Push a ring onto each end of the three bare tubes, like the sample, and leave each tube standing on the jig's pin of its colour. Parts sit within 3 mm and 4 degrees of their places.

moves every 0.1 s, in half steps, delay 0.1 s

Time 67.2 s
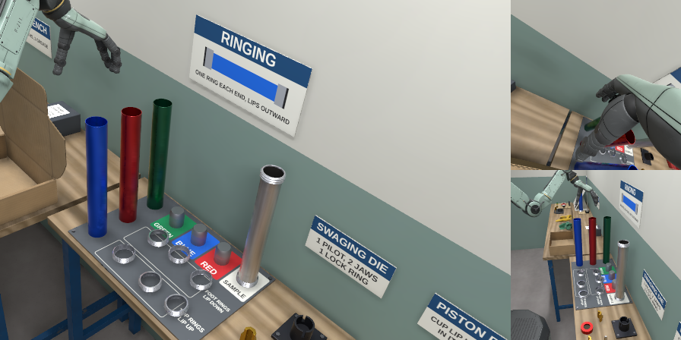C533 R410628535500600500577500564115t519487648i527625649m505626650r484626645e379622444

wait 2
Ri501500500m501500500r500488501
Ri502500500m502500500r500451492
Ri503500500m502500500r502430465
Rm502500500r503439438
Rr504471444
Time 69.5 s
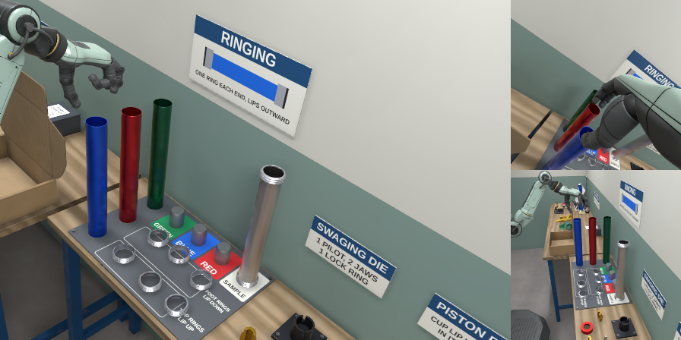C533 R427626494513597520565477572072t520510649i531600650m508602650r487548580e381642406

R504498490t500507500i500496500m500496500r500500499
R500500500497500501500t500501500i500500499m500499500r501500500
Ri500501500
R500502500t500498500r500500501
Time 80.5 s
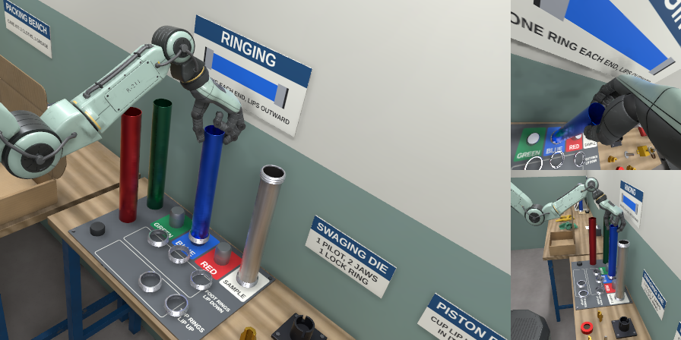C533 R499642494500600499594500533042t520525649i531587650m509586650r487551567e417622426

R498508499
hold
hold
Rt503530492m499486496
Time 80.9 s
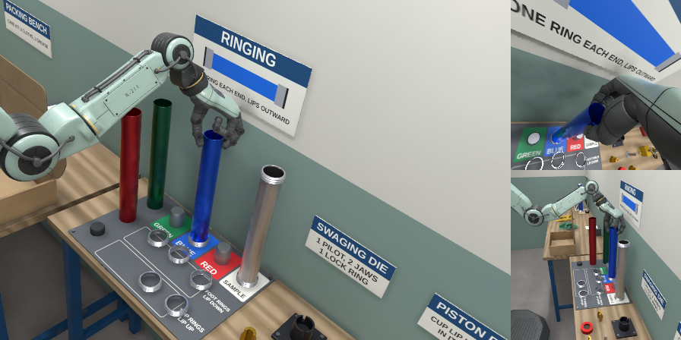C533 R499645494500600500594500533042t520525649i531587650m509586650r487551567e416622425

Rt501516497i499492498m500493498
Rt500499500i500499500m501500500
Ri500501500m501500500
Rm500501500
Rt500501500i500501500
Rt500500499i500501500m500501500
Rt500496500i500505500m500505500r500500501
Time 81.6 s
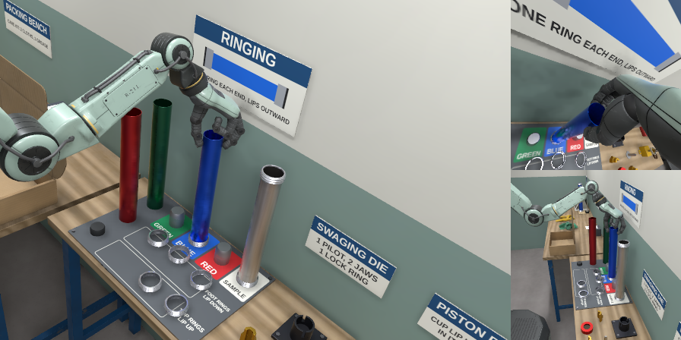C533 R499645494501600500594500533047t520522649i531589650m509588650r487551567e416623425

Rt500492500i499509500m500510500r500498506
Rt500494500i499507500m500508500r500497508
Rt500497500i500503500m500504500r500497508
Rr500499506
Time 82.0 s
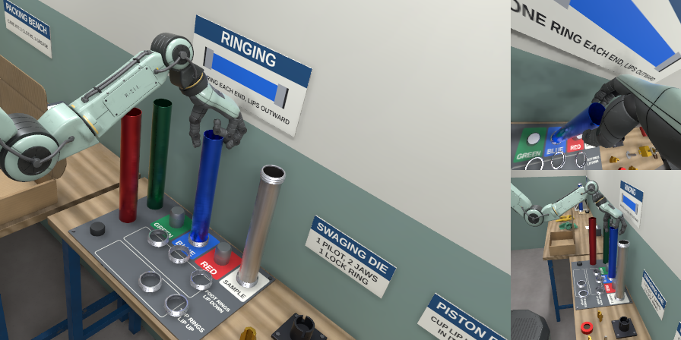C533 R499645494501600500594500533062t520516648i531596650m509597650r487549574e416623425

Rt500501500i500499500r500500504
R500488500r500500503
R500468500r500500502
R496454500
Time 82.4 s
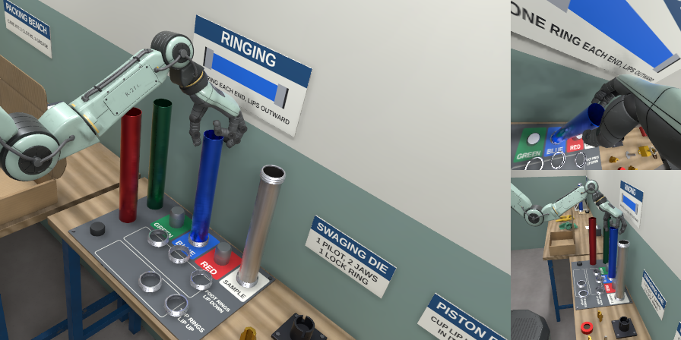C533 R499643494501600500594500533061t520516648i531596650m509597650r487548579e416622425

R486456500503500499500
R466466505509500494500
R442478511515500488500
R421488514518500485500
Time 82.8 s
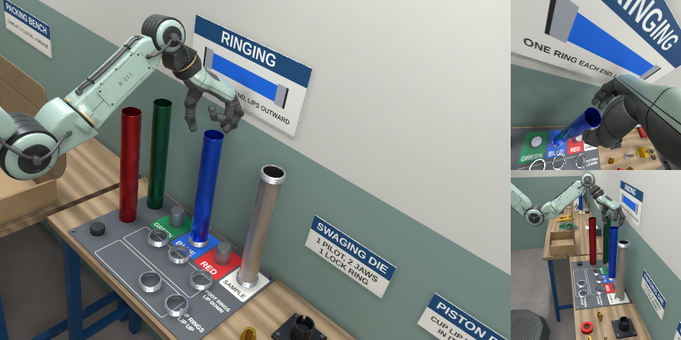C533 R494634495504600505594494533061t520516648i531596650m509597650r487548580e415622426

R407490518522498483500
R401490519523500481500
R401490519522500483500
R406494519515500488500
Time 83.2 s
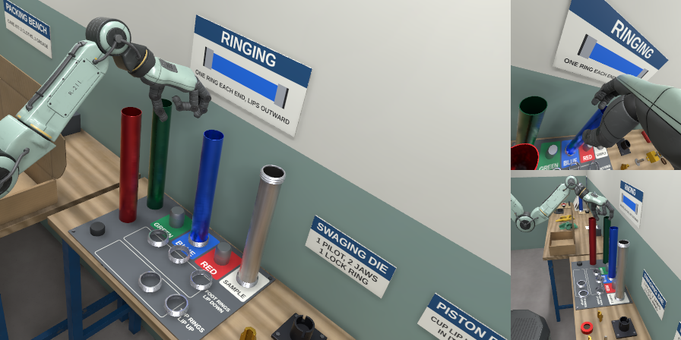C533 R474631500518596521592476530061t520516648i531596650m509597650r487548580e399634419

R415498520502500497500
R420500526489500503500
R418500529475502506500
R424500528472502506500
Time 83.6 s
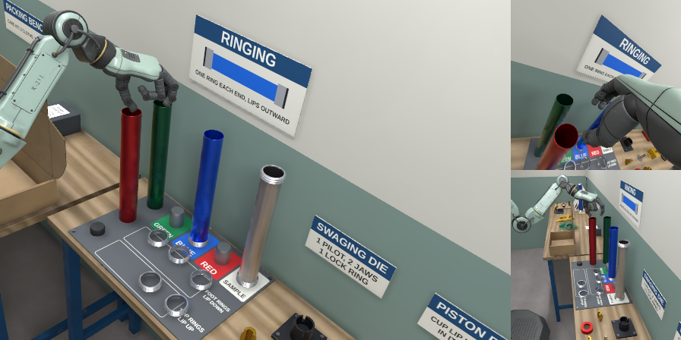C533 R455631505521596520592474530061t520516648i531596650m509596650r487548580e388637417

R440498524479502503500
R463498515486500503500
hold
hold
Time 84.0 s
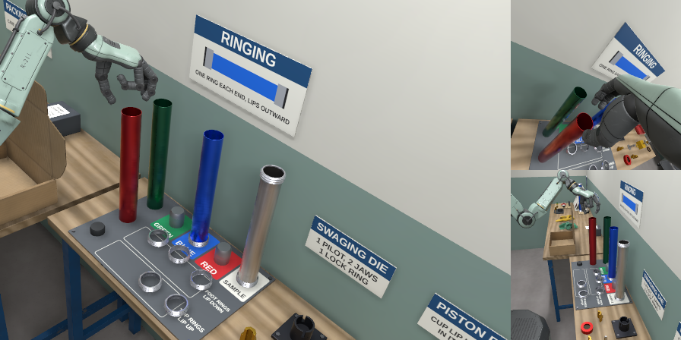C533 R443630509519598506592480533061t520516648i531596650m509596650r487548580e385633426

R501500498
hold
R501506503498500503500
R505516503496500510500
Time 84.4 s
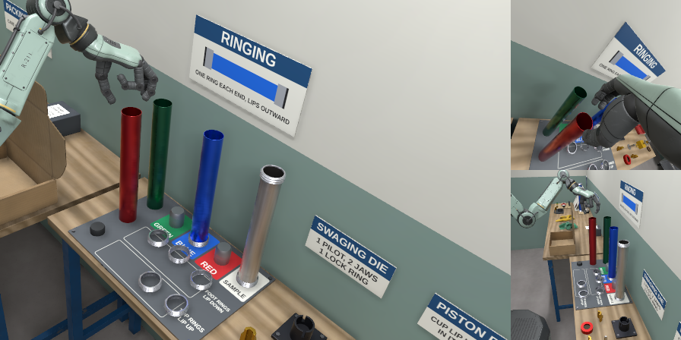C533 R443631508518598506593481533061t520516648i531596650m509596650r487548580e385633427

R511524502496500514500
R515530502494500517500
R511536505494500517500
R507540504497500512500
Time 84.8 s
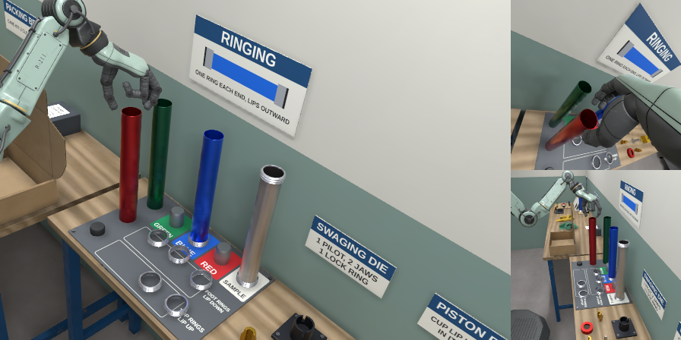C533 R445637509507600502594493533061t520516648i531596650m509596650r487548580e388632428

R502542501497500508500
R501538498499500506500
R501528498
hold
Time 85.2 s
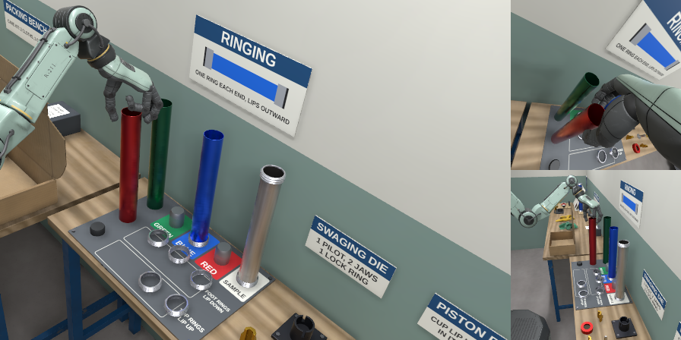C533 R446645509500600500594500533061t520516648i531596650m509596650r487548580e389632427

hold
hold
hold
R500500500t500504500i500496500m499496500
Rt500507500i500493500m499493500
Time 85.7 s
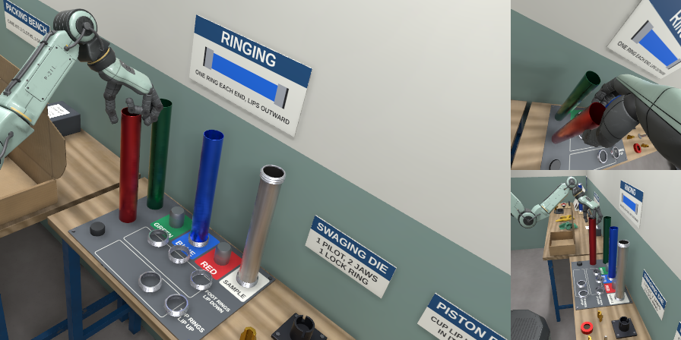C533 R445646509500600500594500533060t520516648i531596650m509596650r487548580e389632427

Rt500510500i500490500m500490500
Rt500511500i500489500m500489500
Rt500504500i500499500m500495500
Rt500504499i500497499m500498499
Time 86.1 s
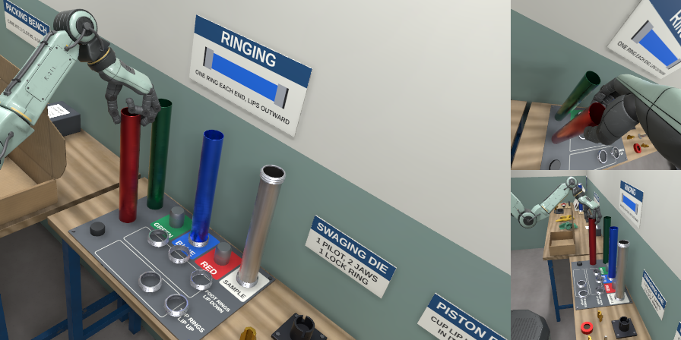C533 R446646509500600500594500533045t520523649i531587651m508587651r487548580e389632427

Rt501518496i499492498m500493497r500501497
Rt502529493i498485497m500487495r500500496
R500486500t503532491i498484496m499485494
R500464500t503533491i498482496m499483495r500500497
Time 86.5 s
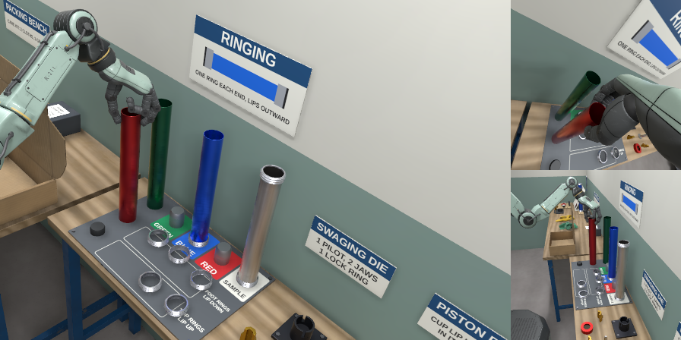C533 R446646509500600500594500533043t519525648i531587650m508587650r487549577e389632427

R506450490502500497500r500500497
R515452472503500492500i498482496r500500497
R527464449503500488500r500501497
R539476425505500484500r500501497
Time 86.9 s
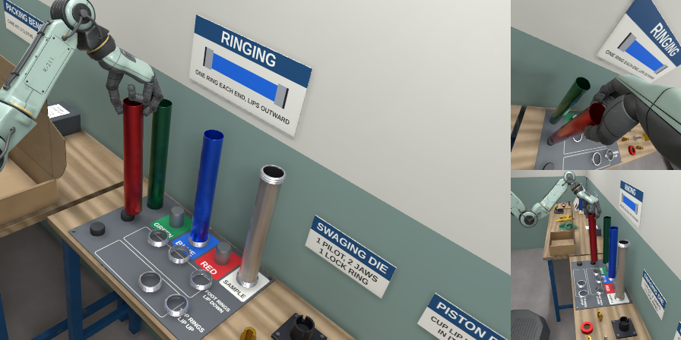C533 R448636505505600502594495533042t519525649i531586650m508586650r487548573e390632428

R549486410505500484500t503532491i498483496m500485495r500501497
R551492407504500486500
R551496407505502489500t503531492i498484496r500501497
R552500405504502490500
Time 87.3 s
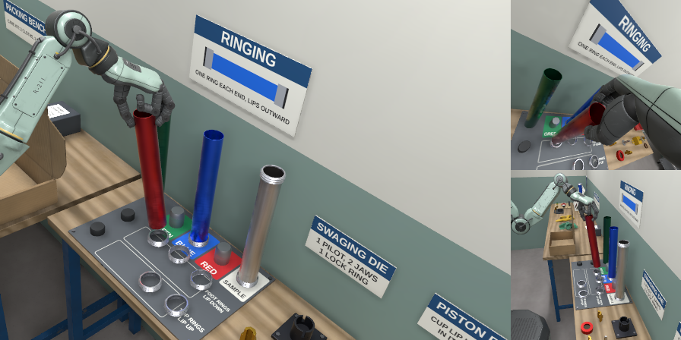C533 R459634485516599506593483533042t519525648i531586650m508586650r487550570e390638415

R553500406503500488500t503530492m500486495r500501498
R552498408504500486500r500501499
R551498407504502486500t503529492
R550498408503502488500
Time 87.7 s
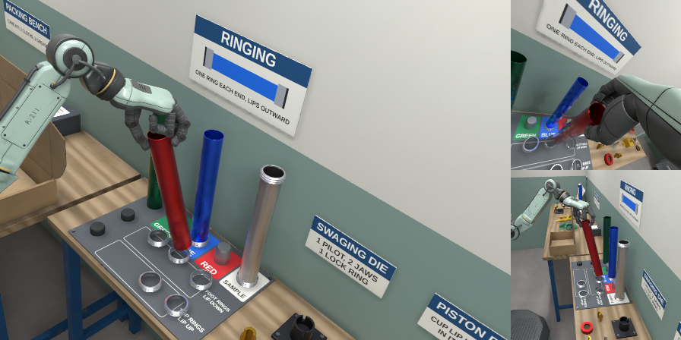C533 R471634465524597509591474532042t520525649i531586650m508586650r487551567e388643400

R541498422503500488500
R532498440502500489500
R520498463501502494500
hold
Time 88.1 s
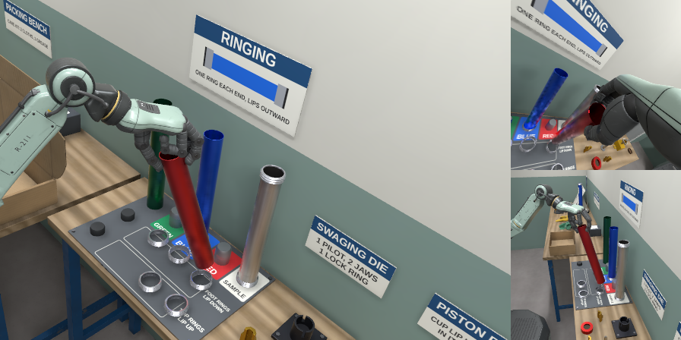C533 R480633449531594511589467531042t520525648i531586650m508586650r487551567e385645390

hold
R497498501499500497500
R498498499
hold
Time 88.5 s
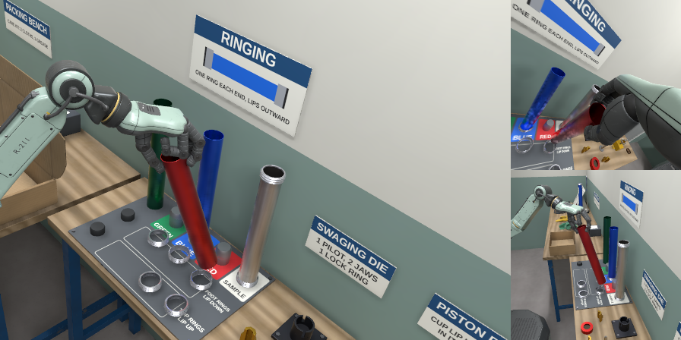C533 R481633448533594511589466531042t520525648i531586650m508586650r487551567e384645389

R500510500
R500530500
R501542498
R499544497
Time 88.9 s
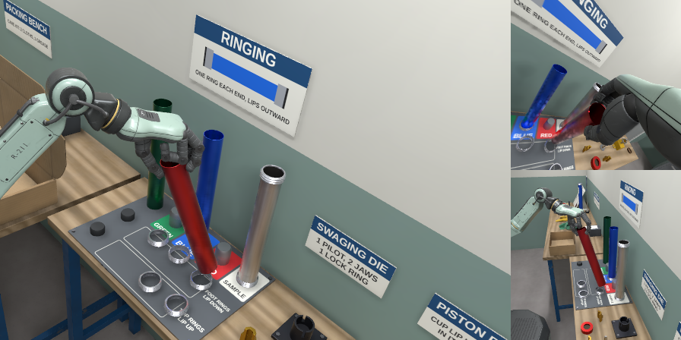C533 R481638448532594511589466531042t520525648i531586650m508586650r487551567e382646388

R496536495
R493524496
R490512496
R488504497500500500500
